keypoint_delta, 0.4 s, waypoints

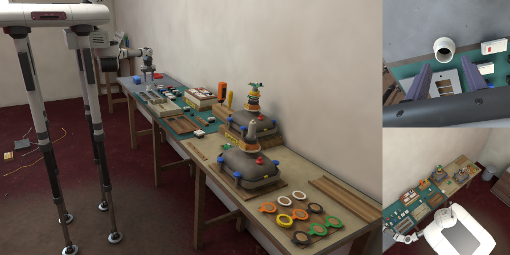R -336 602 2167, 1 100 -1, 89 0 46, 49. Base. Camera 1470, 1 43 90, 100 -2 0

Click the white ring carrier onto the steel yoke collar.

R495571501 B500500500
